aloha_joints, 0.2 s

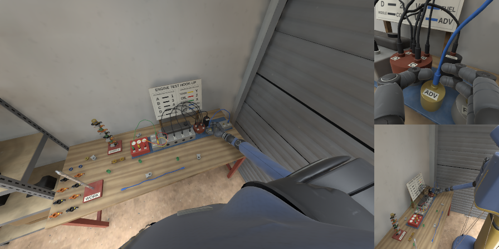R joints -2 40 -15 77 -7 18 120, 806 -488 86, 92 34 -20, 37 -93 8, 16, tips 0 -20 159, 15 19 160, -15 18 160. Torso joints 927. Base. Camera 128 -35 1012, 62 -21 -75, -33 -94 0
[-0.031, 0.693, -0.263, 1.345, -0.127, 0.313, 2.090, 0.11, 0.000, -0.020, 0.159, 0.015, 0.019, 0.160, -0.015, 0.018, 0.160, 0.927, 0.000, 0.000, 0.000]

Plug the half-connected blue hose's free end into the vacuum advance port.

[-0.031, 0.693, -0.263, 1.345, -0.127, 0.313, 2.090, 0.05, 0.000, -0.015, 0.159, 0.015, 0.014, 0.160, -0.015, 0.014, 0.160, 0.927, 0.000, 0.000, 0.000]
